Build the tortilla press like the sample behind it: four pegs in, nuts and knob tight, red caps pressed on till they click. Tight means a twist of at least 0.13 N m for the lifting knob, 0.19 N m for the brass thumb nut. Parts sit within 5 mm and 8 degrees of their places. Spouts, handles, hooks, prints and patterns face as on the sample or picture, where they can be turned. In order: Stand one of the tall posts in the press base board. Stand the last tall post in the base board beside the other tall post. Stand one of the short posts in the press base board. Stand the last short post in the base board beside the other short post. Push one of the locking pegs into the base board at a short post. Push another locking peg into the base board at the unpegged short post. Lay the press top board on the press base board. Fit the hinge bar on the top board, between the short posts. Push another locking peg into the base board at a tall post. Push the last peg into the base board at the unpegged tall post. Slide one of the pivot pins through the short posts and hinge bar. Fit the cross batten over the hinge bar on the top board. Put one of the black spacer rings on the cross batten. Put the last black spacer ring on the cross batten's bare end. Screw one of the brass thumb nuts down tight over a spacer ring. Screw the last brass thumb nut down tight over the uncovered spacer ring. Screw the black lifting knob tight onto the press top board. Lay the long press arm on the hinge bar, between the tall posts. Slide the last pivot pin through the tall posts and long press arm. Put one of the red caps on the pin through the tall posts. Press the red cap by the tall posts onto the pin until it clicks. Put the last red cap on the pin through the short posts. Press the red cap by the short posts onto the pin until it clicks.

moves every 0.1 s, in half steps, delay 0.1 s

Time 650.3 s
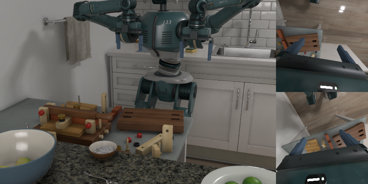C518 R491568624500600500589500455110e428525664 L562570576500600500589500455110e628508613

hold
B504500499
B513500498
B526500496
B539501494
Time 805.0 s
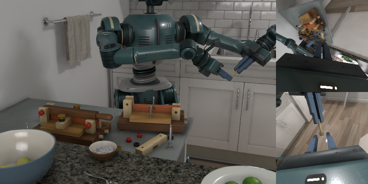C518 R592584548579557523528500404030e476562552 L600577550427565479555537425007e642573630

R506504501
R503502500
hold
hold
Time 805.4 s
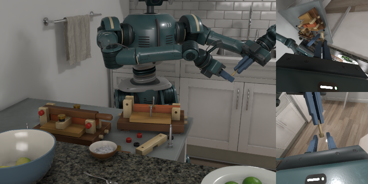C518 R594585548579557523528500404030e477563552 L600577550427565479555537425007e642573630

R500500500500500500470
hold
hold
hold
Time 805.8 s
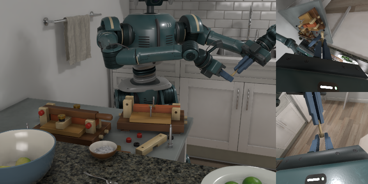C518 R594585548579557522528500404015e477563552 L600577550427565479555537425007e642573630

hold
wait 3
L500500500500500500522
hold
hold
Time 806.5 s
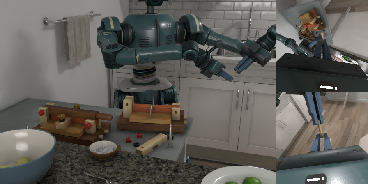C518 R594585548579557522527500404013e477563552 L600577550427565479555537425010e642573630

hold
hold
hold
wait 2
R478506495 L511490504
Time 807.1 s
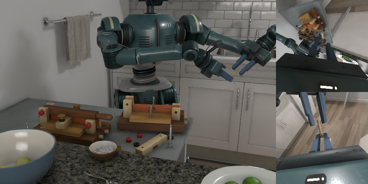C518 R594585548579557523528500404013e477563552 L600577550427565479555537425029e642573630

R454510490 L521480507
R427514489498500501500e428504493 L509484505499502498500
R408514493501500504500e414496494 L491500502498504497500
R395512496502502509500e403496500 L469520496497508492500
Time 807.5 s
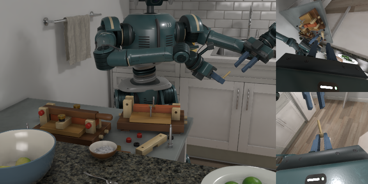C518 R583587546579558522527499404013e469564551 L602575551427565479555537425029e643571630

R389512501501504512500e403492506 L455534492494512489500
R388512507500506516500 L453538492492516486500
R388512507500508520500 L457538493492518486500
R389510508500508520500 L459534494492518486500
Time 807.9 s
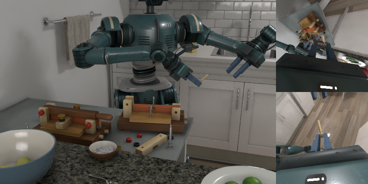C518 R560589547574564519523502403013e448562552 L593581549431570482550529418029e641574627

R389510508500508520500 L461534493492518486500
R388510510502508522500 L461532493492520486500
R388510510502510522500 L461532493492520486500
R388510507500510520500 L461532493492520486500
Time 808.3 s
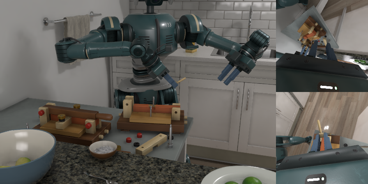C518 R533592549564575514515506401013e425557560 L584589547437577488539518410029e636576621

R388510507499510521500 L459534494493520488500
R388508507499510521500 L459532494493520488500
R389508508500510520500e431480557 L461534493494520487500
R388510507499510518500 L461532493494520487500
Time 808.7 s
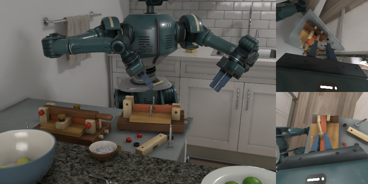C518 R513594550555583509508506400013e413555568 L576595546442581492528511405029e633578617

R387510508498510520500 L462534494493520488500
R388512507498510520500 L462534494494522489500
R389516508498510520500 L464534493496522488500
R391524507498512520500 L464536493496522488500
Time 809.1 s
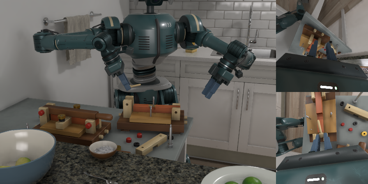C518 R489596552544590504499505400013e400552583 L568603545449586497513505401029e628579611

R397534508498512520500 L464536493494522489500
R414556507498510517500 L465538494494522489500
R434580504498510517500 L467540493497520490500
R464598500498508514500 L465546492498520491500
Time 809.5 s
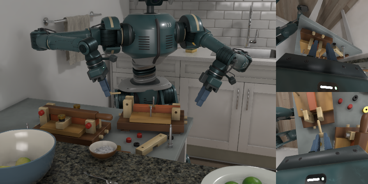C518 R469605554533595500491503400013e391552598 L561611543456590502497501400029e622581606

R487604500497506510500 L464550493497518492500
R499594498 L471552495498512494500
R500576500498502501500 L479546496
R500552500 L489534499500502500500
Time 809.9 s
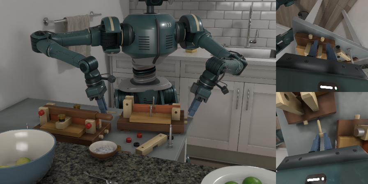C518 R466626554527596498487501401013e392554598 L554621542461592505486500401029e615583602

R500532500 L494522499
R500516500 L500512500
L500506500
hold
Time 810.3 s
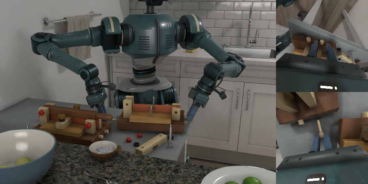C518 R466632554527596497486501401013e392556596 L553625542461592506486500401029e614585602

R500500500
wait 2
R504498502 L500508500
R508498501 L503518500
R508496501 L500522500499500498500
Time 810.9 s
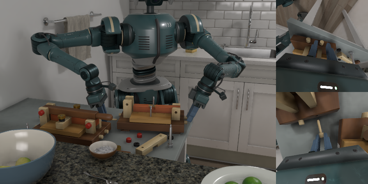C518 R466632554527596497486501401013e392556596 L553626542461592506486500401029e614586602

R507496499 L497520500
R507498499 L491518502e497502500
R509500498 L491518502e497502500
R509500498 L490510500
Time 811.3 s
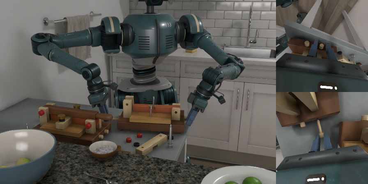C518 R468632554527596497486501401013e393556595 L552631542461592505486500401029e613587603

R509500498 L493504501
R509500498 L496500501
R512500499
R512500499
